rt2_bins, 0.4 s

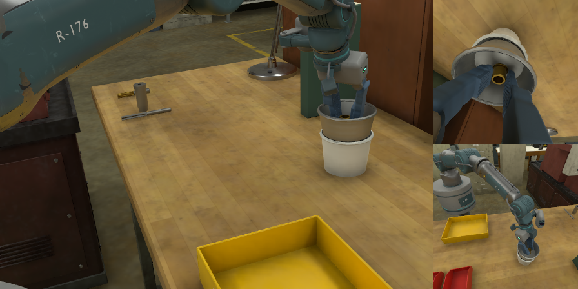R 873 -129 110, 34 -4 -94, 15 99 1, 23. Camera -52 -330 491, 80 42 -42, 43 -90 -7

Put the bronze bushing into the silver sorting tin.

0 128 128 128 128 128 128 146
